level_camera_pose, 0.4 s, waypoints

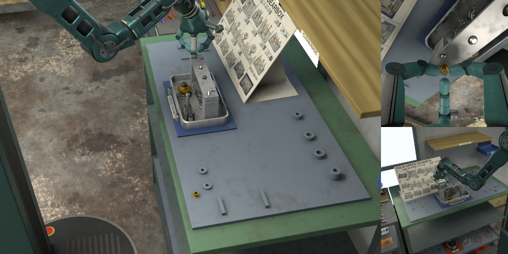R 5 936 1414, 0 100 0, -89 0 -45, 18, tips 0 -17 137, 15 9 136, -15 9 137. Base. Camera 1941, -1 66 75, 100 1 0
R501734604500600500411500455018t500500500i500500500m500500500 B500500500

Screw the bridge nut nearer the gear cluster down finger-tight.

R501737604500600500410500455018i500501500
